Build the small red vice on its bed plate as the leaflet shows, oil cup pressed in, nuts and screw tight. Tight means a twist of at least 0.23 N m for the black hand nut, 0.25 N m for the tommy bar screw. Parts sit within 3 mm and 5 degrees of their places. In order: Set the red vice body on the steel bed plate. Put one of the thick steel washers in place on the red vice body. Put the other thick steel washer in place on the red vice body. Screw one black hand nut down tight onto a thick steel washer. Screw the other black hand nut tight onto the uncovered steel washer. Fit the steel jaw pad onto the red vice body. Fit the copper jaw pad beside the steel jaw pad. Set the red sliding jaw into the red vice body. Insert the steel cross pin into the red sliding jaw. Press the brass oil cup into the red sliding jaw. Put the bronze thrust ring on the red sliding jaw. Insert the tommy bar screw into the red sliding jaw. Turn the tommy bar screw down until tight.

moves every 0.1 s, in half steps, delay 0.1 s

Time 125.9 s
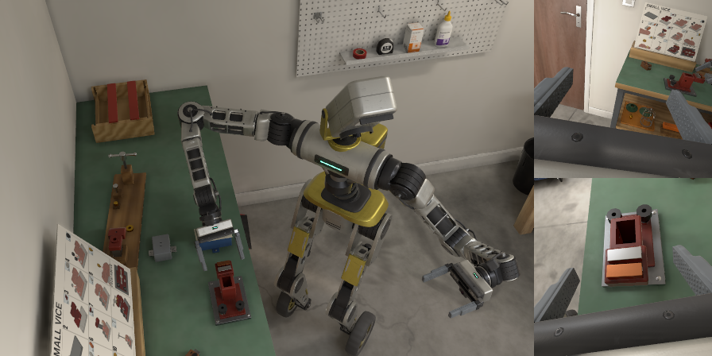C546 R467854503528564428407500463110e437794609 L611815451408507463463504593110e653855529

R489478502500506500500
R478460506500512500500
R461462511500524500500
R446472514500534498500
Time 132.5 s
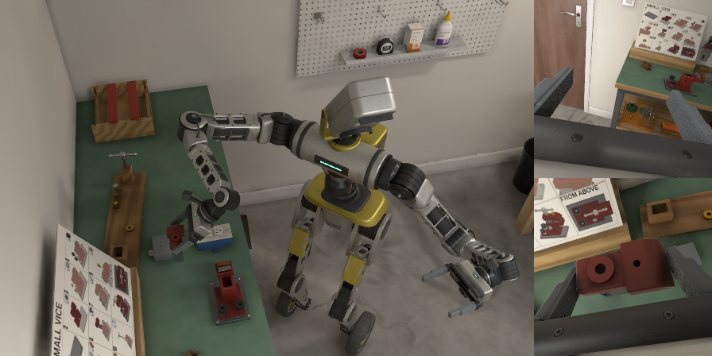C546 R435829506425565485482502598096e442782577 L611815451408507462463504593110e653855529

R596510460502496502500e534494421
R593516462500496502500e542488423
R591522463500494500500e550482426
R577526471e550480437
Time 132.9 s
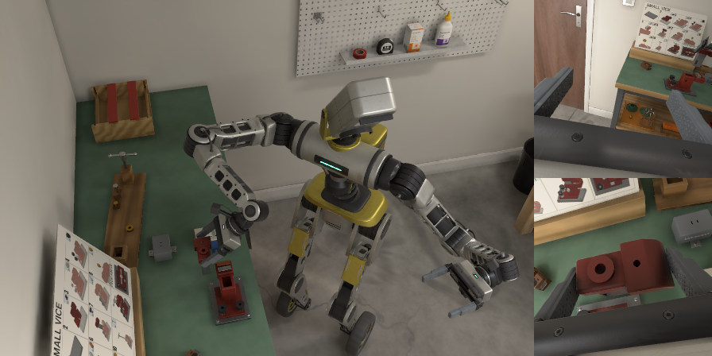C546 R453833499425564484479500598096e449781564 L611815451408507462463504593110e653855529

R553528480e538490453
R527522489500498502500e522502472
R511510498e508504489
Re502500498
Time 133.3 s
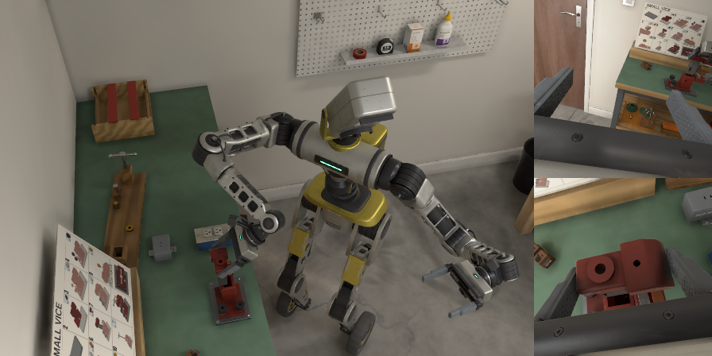C546 R463839495425564483477500597096e457779553 L611816451408507462463504593110e653855529

hold
hold
hold
R514498503498502502500
R526500503
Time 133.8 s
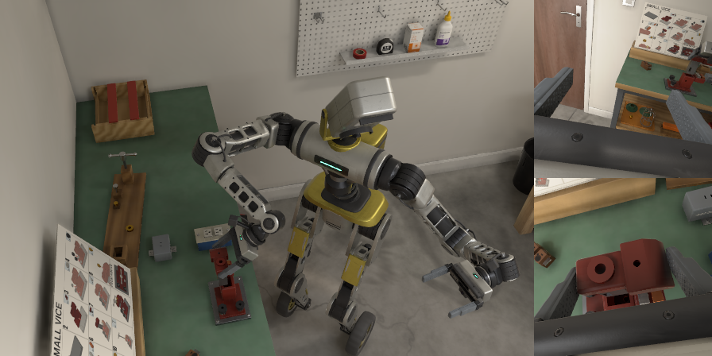C546 R463839495425564483477500597096e457780553 L611815451408507463463504593110e653855529

R522502502498500502500
R508502502
R500504502500500502500
R502502502
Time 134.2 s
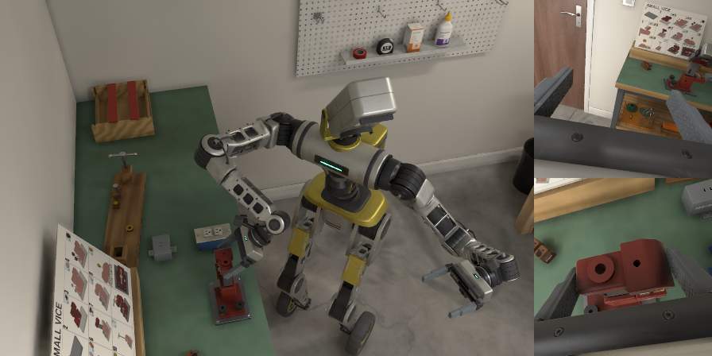C546 R466841496425564482478501598096e458781551 L611815451408507463463504593110e653855529

R504502501
R502504500
hold
hold
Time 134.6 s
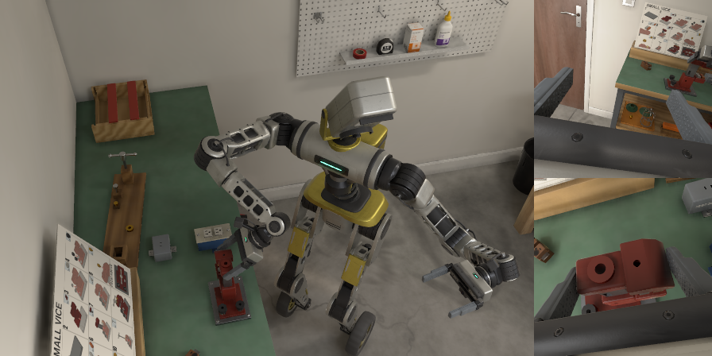C546 R466843496425564482478500597096e458782551 L611815451408507463463504593110e653855529

hold
R502512500
R502530500
R500538500
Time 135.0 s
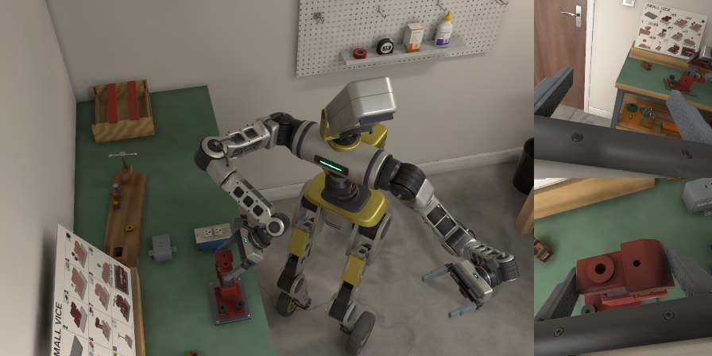C546 R466845496425563483478501598096e459784550 L611815451408507463463504593110e653855529

R500534500
R500526502
R502516502
R502504500
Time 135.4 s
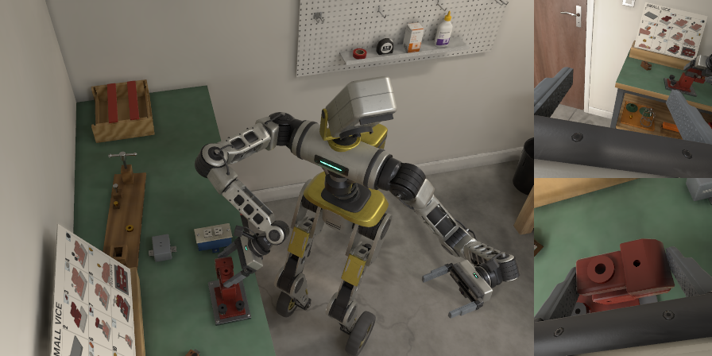C546 R466853496425564482478501597096e459788549 L611815451408507462463504593110e653855529

hold
hold
R500502500500500500514
hold
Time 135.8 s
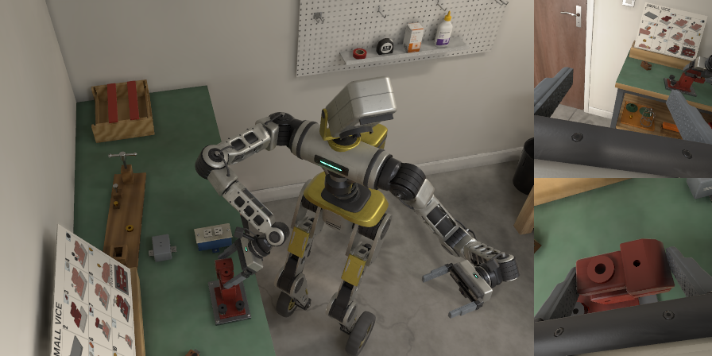C546 R466853496425564483478500597096e459788549 L611815451408507463463504593110e653855529

hold
hold
R500486502
R500456500e500468508
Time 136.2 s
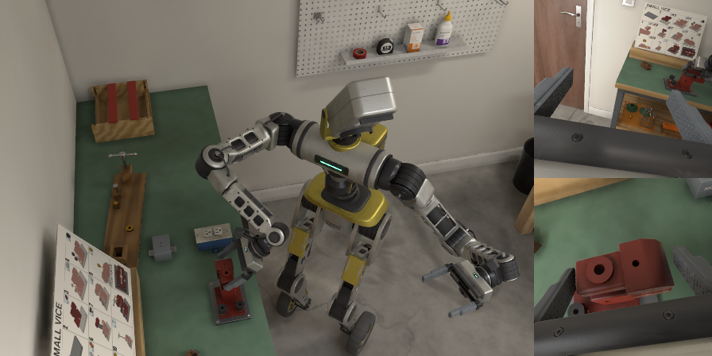C546 R466853496425564483478500597110e459788549 L611815451408507463463504593110e653855529

R493438507502498498500
R482440519509492496500
R467454534518486493500
R454470544524482493500
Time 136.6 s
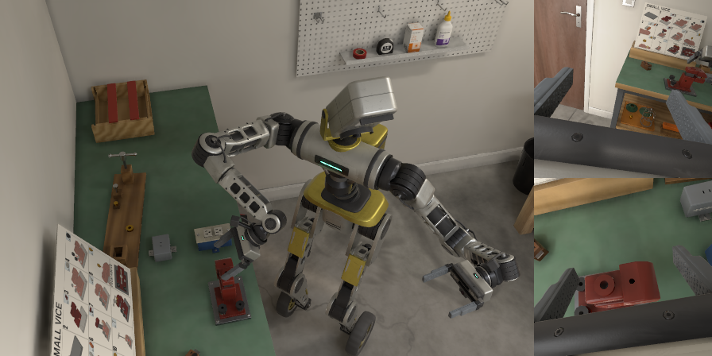C546 R462840500428567483472495596110e454779557 L611815451408507463463504593110e653855529

R447484549526480491500
R445492552527478489500
R447496552527478489500
R447498552529478489500e472494576
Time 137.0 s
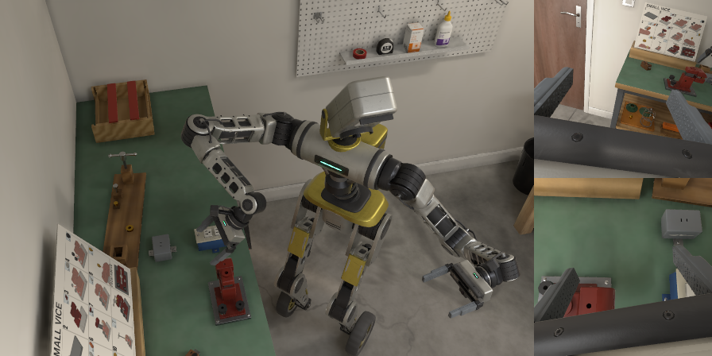C546 R452838509435574485458481589110e447777570 L611815451408507463463504593110e653855529

R447502552529478489500e477498575
R447504552526480491500e482502570
R446504554526480491500
R446504554529478489500
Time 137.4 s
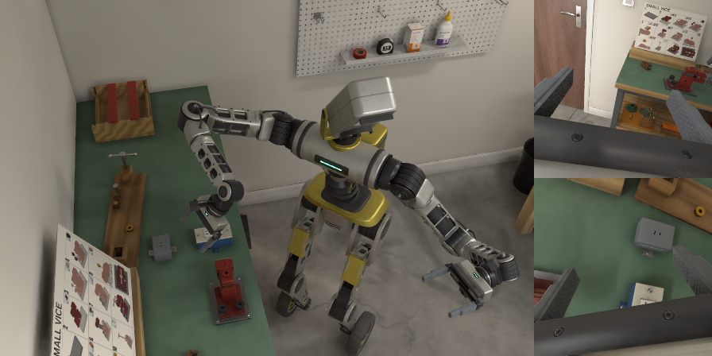C546 R439838522444582492440466573110e441777591 L611815451408507463463504593110e653855529

R446506554529478489500
R447508552527478489500
R447508552527478489500
R446508554528478491500
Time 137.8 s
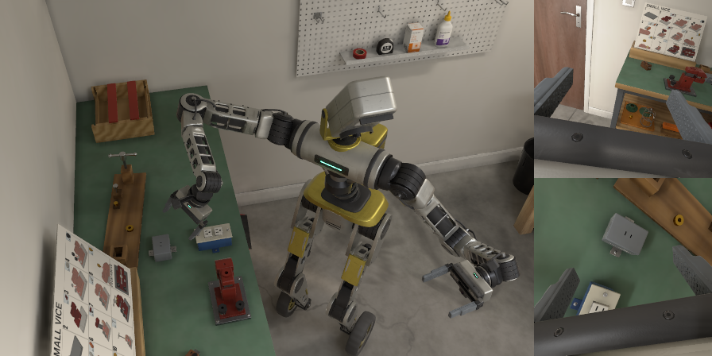C546 R427840534451587501426459553110e439781603 L611815451408507463463504593110e653855529

R446508554528478491500
R444508554529478489500
R444510554527478489500
R446512554526478491500
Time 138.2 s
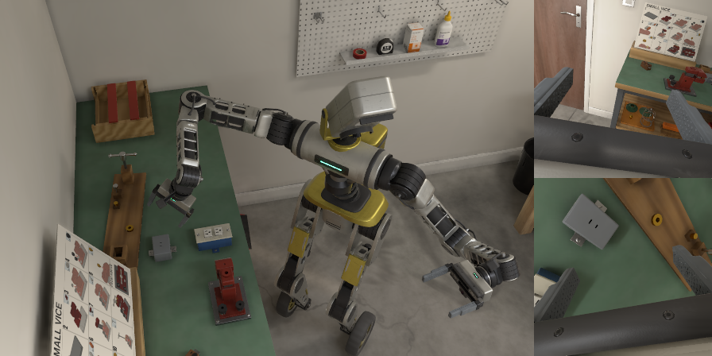C546 R416842544457589511417456534110e439783609 L611815451408507463463504593110e653855529

R446510556528478491500
R444510554529478489500
R444510554527478489500
R446512556526478491500
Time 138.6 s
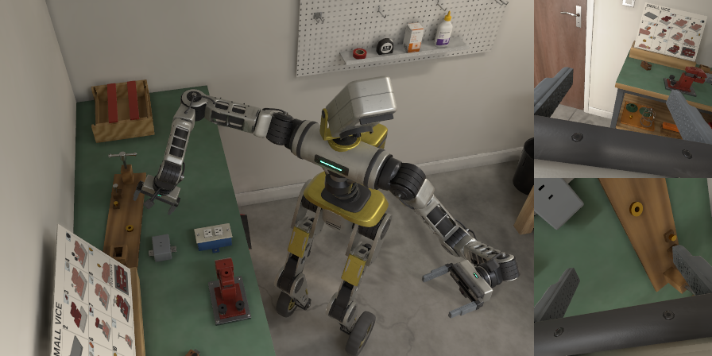C546 R402844558461589524409459507110e439787615 L611815451408507463463504593110e653855529

R446512556528478491500
R444510554529478489500
R445510552527478489500e499514504
R444514554526478491500
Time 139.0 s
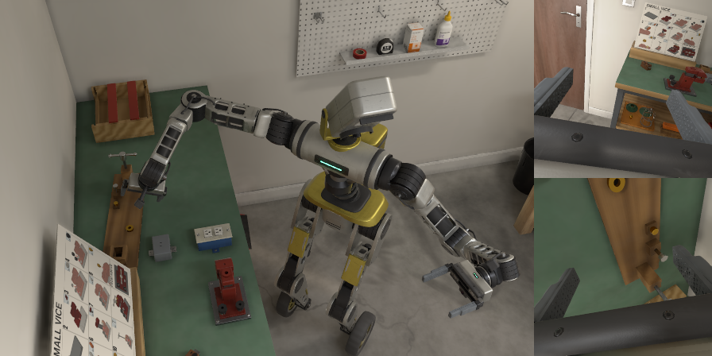C546 R390847570463586536407467484110e439789616 L611815451408507463463504593110e653855529

R444514556528478491500
R442512554528478491500
R443512552527478489500
R444514554527476489500
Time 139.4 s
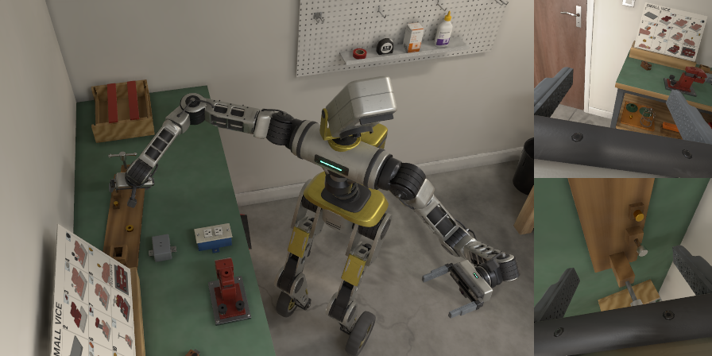C546 R379850581463581546409478465110e438791615 L611815451408507463463504593110e653855529

R444516554526476491500e496518491
R445518552526478491500e496524489
R450518545524480491500
R460518535518484493500
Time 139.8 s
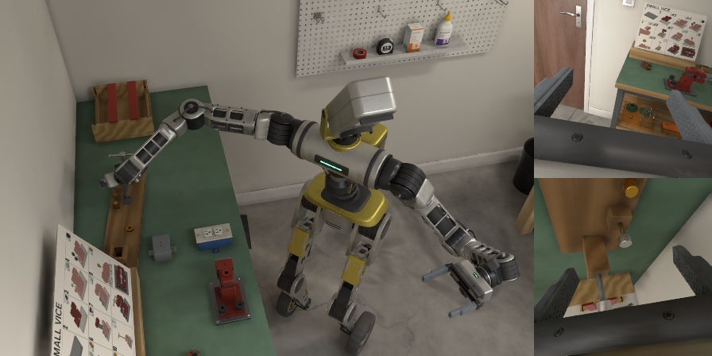C546 R367853592461574555415494447110e438794612 L611815451408507463463504593110e653855529

R475512522511490496500
R490504508
hold
hold
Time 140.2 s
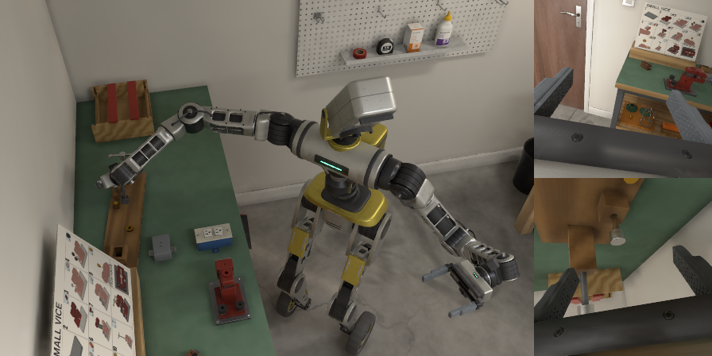C546 R362855596459571558419500442110e437796610 L611815451408507463463504593110e653855529

R500516502502500500460
R500532502504500501460
R500534500504502501460
R500526500502500500464
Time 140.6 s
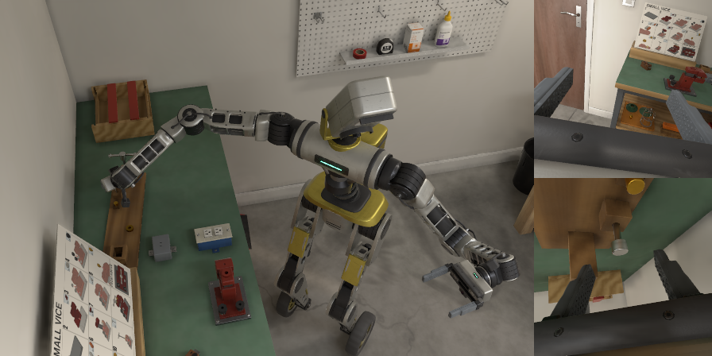C546 R362860597459570559418501442056e437797608 L611815451408507463463504593110e653855529

R500514500
hold
hold
R500500500500500500466
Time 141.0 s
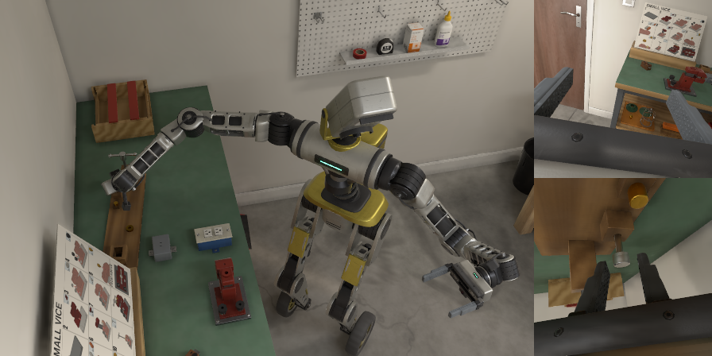C546 R362862596459569559418501442034e437798607 L611815451408507463463504593110e653855529

hold
hold
hold
R500496500
R500476500
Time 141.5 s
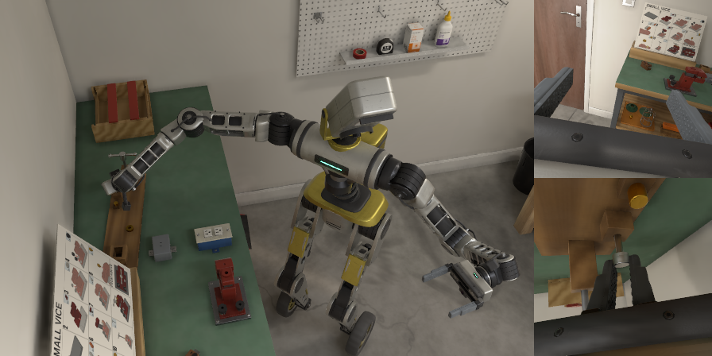C546 R362862596459569559418501442016e437798607 L611815451408507463463504593110e653855529

R503452496498502500500
R517442487493506503500
R532444474487512504500
R551454461481518504500
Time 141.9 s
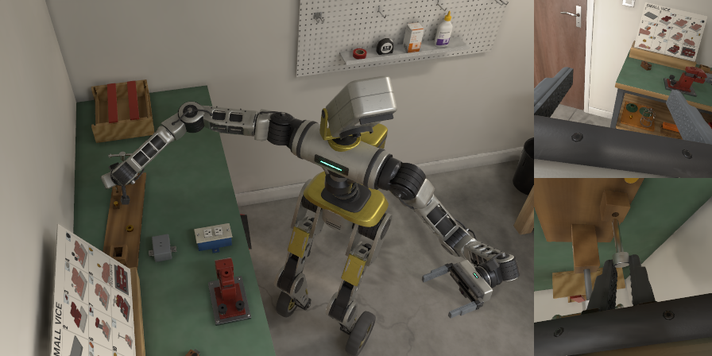C546 R365852594460571558417498445016e437795610 L611815451408507463463504593110e653855529

R565462450476524505500
R572468447474526507500
R570472445472526507500
R570476445472528507500
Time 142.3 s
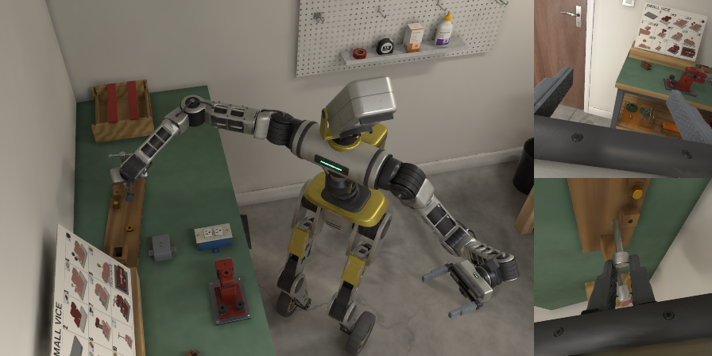C546 R381843582466581549408484464016e438792616 L611815451408507463463504593110e653855529

R571476443472528507500
R571478443473526505500
R571480443471526504500e502490502
R571482443470526506500e502490502
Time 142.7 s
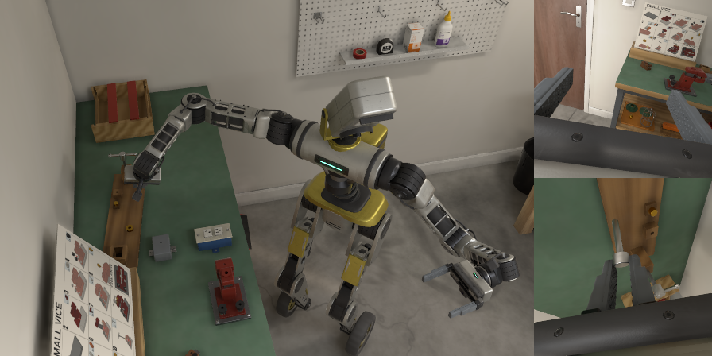C546 R394839572470587539405475484016e439791617 L611815451408507462463504593110e653855529

R571484443472526507500e500494498
R571486443472526507500e500490492
R571486441473526505500e500490492
R569486440473526505500
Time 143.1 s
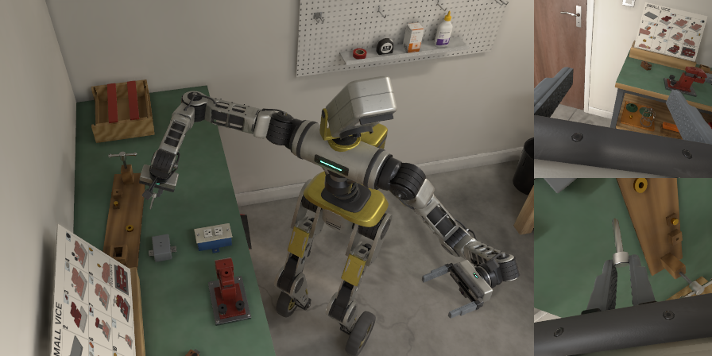C546 R410835559472593525405469509016e439789617 L611815451408507462463504593110e653855529

R569486442472526507500
R569488442470526506500
R569490442470526506500
R567490442472526507500
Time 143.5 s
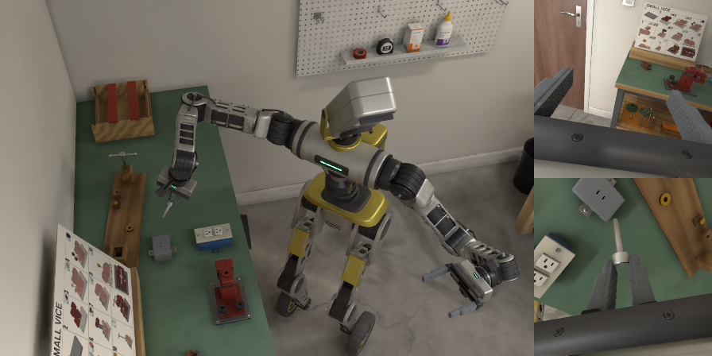C546 R425832547470595510411469534016e438788613 L611815451408507462463504593110e653855529

R566490444472526507500
R566492444472526507500e499482465
R566494444472526507500e500480459
R567496442472524507500e502482451
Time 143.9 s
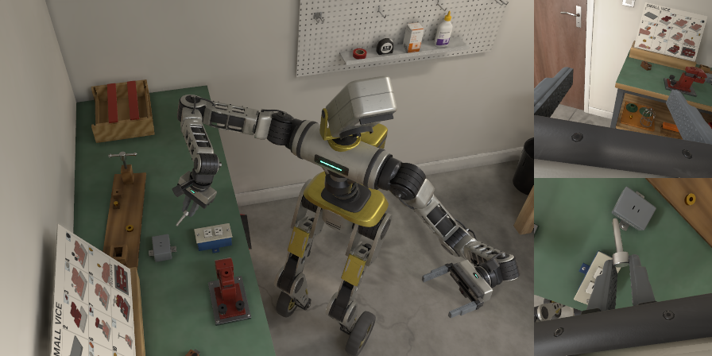C546 R440830534466594496422474557016e438785606 L611815451408507462463505593110e653855529

R566496444472524507500e502486447
R566498444473526505500e506484440
R566502444471526504500e509486435
R566504444470526506500e515486425
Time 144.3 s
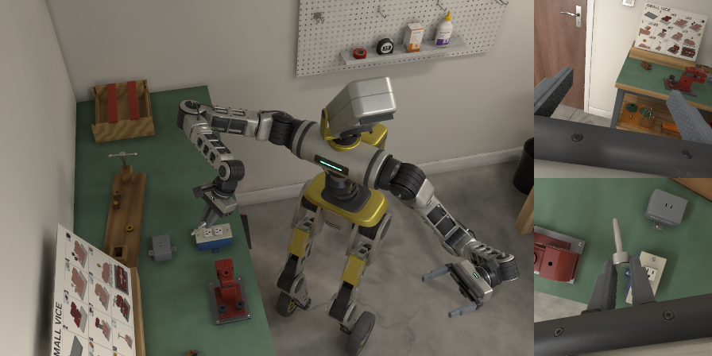C546 R455830522460590484435484575016e439781594 L611815451408507462463504593110e653855529

R566506446472526507500e521488418
R566510446472526507500e528492412
R564516444472526507500e535496409
R564522444472526507500
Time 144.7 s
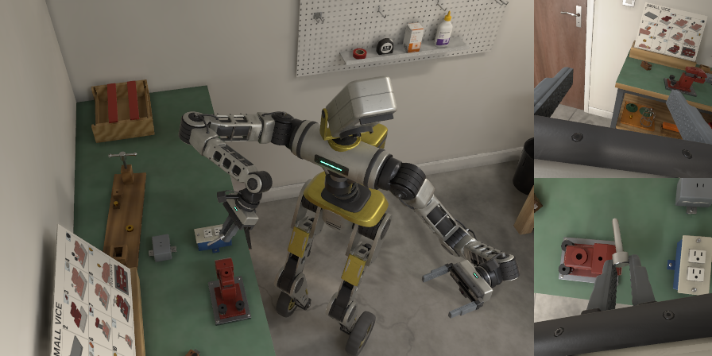C546 R469832510451583474452499588016e444779576 L611815451408507462463504593110e653855529

R566528446472526507500
R564542448472524507500
R561556451472524507500
R551574457476520505500
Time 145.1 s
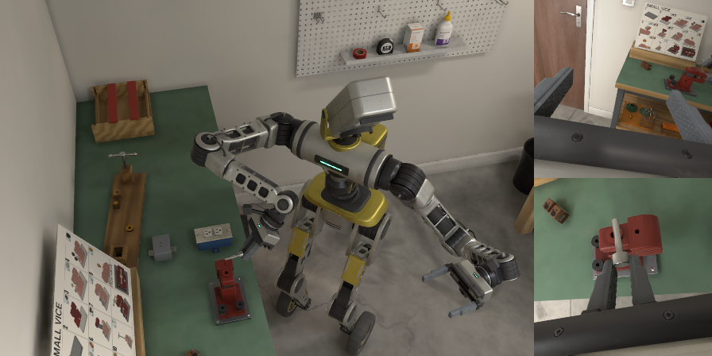C546 R485841497440573468471518594016e458784550 L611815451408507462463504593110e653855529

R539588467483516505500
R522586482489508502500
R509576494e516542483
R502562500498500500500e508530491
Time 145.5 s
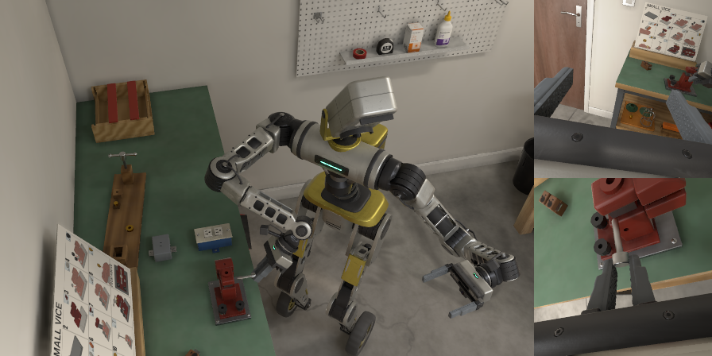C546 R491859492436569466478526594016e466796541 L611815451408507462463504593110e653855529

R500548502e507526493
R500528500
hold
hold
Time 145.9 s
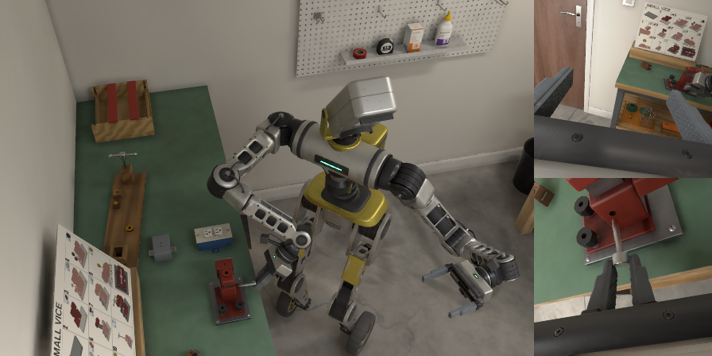C546 R491866492436569466478526594016e467800540 L611815451408507463463504593110e653855529

hold
R496498499
R492498498
R492498498
R492500498
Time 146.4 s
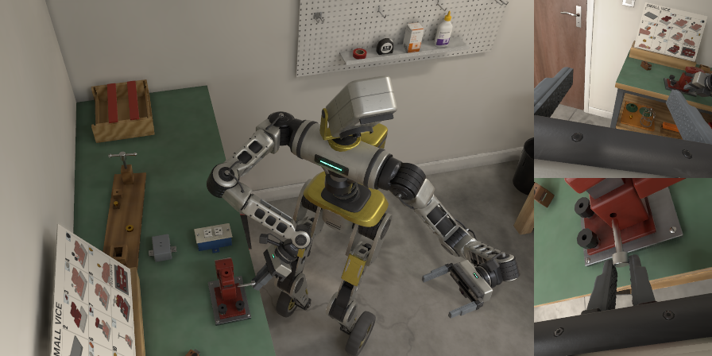C546 R490866492436569466478526594016e467799541 L611815451408507463463504593110e653855529

R493500496
R492500498
R492500498
R490500498
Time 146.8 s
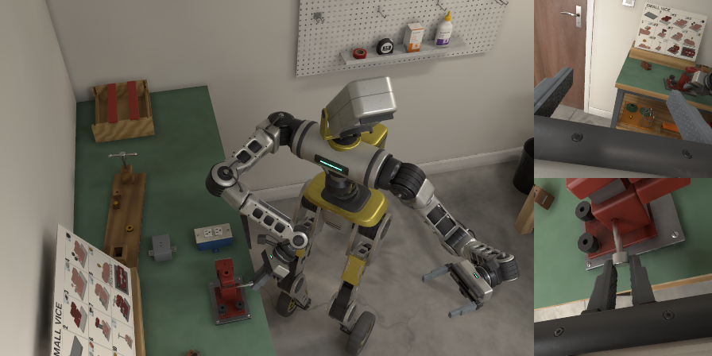C546 R489866492436569466478526594016e466799542 L611815451408507463463504593110e653855529

R492500498500502500500
hold
hold
R486498497
